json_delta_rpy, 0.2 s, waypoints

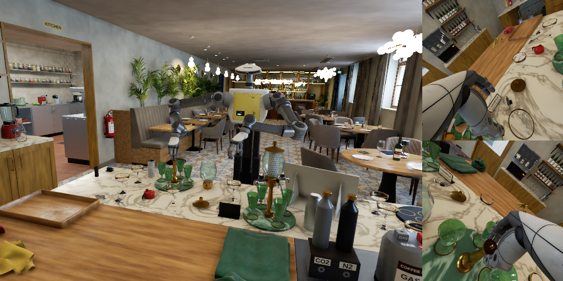R 528 -435 204, 0 -1 -100, 99 12 0, 33, tips 14 24 134, 26 72 135, 7 73 135, -11 46 60. L 637 24 299, 0 0 -100, -91 42 0, 77, tips 11 -4 134, 26 -97 136, 7 -98 135, -11 -44 71. Base. Camera 2117 298 702, -94 -27 -21, -29 96 3

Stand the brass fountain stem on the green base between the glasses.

{"right": {"position": {"x": 3.4, "y": -3.2, "z": -0.1}, "rotation": {"roll": -0.9, "pitch": -0.5, "yaw": -25.3}, "grip": 0.18, "thumb": {"thumb_x": -1.6, "thumb_y": 21.2, "thumb_z": -5.2}, "index": {"index_x": -1.4, "index_y": -6.3, "index_z": -1.8}, "middle": {"middle_x": -0.2, "middle_y": -5.9, "middle_z": -2.0}, "ring": {"ring_x": 0.0, "ring_y": -1.1, "ring_z": 1.2}}, "left": {"position": {"x": 0.5, "y": 0.2, "z": -0.4}, "rotation": {"roll": -0.1, "pitch": 0.0, "yaw": -0.1}, "grip": 0.75, "thumb": {"thumb_x": 0.2, "thumb_y": 0.9, "thumb_z": 0.0}, "middle": {"middle_x": 0.0, "middle_y": -0.2, "middle_z": 0.0}, "ring": {"ring_x": 0.0, "ring_y": 0.4, "ring_z": -0.7}}, "base": {"forward": 0.2, "left": -0.2, "turn_left": 0.0}}
